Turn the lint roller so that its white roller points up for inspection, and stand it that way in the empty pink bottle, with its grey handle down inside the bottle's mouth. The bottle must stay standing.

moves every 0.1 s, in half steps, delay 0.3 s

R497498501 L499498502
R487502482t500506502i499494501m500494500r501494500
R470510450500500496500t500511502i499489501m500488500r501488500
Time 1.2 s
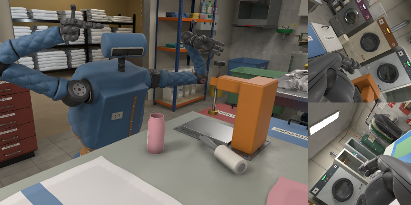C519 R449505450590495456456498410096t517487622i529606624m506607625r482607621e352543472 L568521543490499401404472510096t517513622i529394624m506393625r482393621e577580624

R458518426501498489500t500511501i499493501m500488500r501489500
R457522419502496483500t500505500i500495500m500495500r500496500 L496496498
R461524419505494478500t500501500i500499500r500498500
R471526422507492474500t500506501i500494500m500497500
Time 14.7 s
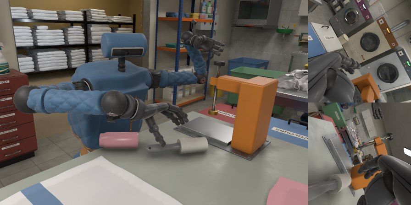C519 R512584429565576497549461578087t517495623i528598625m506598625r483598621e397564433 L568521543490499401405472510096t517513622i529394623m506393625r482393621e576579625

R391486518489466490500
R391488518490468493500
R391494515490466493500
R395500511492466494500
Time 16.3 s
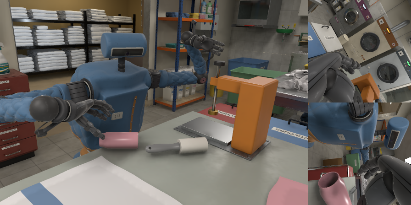C519 R462588438571566524495471596087t517495623i528598625m506598625r483598621e370576442 L568521543490499401405472510096t517513622i529394623m506393625r482393621e576579625

R524542515e515496490
R519534510500500500500
R514524507
R506514505
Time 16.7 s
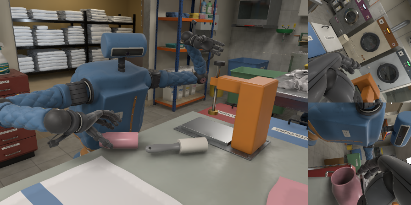C519 R468597442571566524495471596087t517495623i528598625m506598625r483598621e372577441 L568521543490499401405472510096t517513622i529394623m506393625r482393621e576579625

hold
hold
R499496502
hold
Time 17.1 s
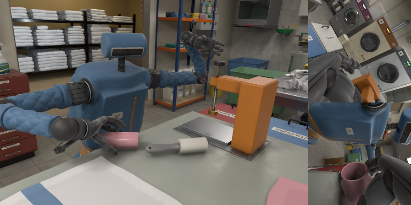C519 R470602443571566524495471596087t517495623i528598625m506598625r483598621e373576440 L568521543490499401405472510096t517513622i529394623m506393625r482393621e576579625

hold
hold
R501496503
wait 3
Rt500506500i500495500m500494500r500495500
Rt500512500i499490500m500489500r501489500
Rt500512500i499489500m500488500r501489500
Rt500511500i499489500m500488500r501489500
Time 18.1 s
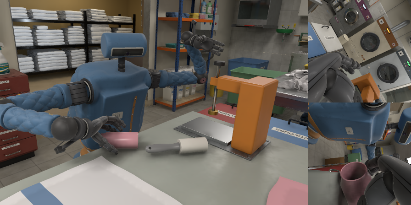C519 R471602443571566524495471596087t517495624i528598625m506598625r483598621e373576440 L568521543490499401405472510096t517513622i529394623m506393625r482393621e576579625

Rt500511500i499489500m500488500r501488500
Rt500509500i499490500m500495500r501494500
Rt500498500i500500499m500501500r500495500
Rt501505500i500499500m500498500r500497500
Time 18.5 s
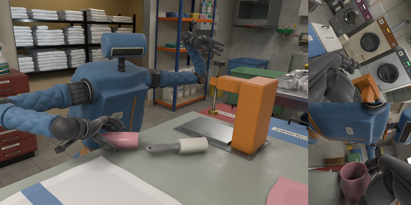C519 R471602443571566524495471596058t517509624i527584625m506583625r484584621e373576440 L568521543490499401405472510096t517513622i529394623m506393625r482393621e576579625

Rt501512499i500496499m500496499
Rt501517499i499492500m500494499
R501486503501500503500
R505468503501500507500t501516498i499490499m500492499r500498500
